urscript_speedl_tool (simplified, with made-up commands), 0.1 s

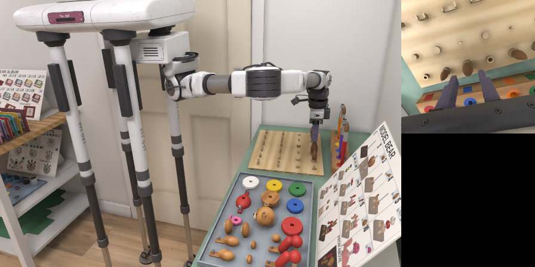R 412 525 1089, 1 100 1, 35 -1 94, 38. Base. Camera 615, -3 41 91, 100 6 0

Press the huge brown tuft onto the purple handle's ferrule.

speedl(in_tool([-0.004, -0.001, 0.026, 0.00, 0.00, 0.00]), a=5)
rq_move(167)
set_base([0.000, 0.000, 0.00])
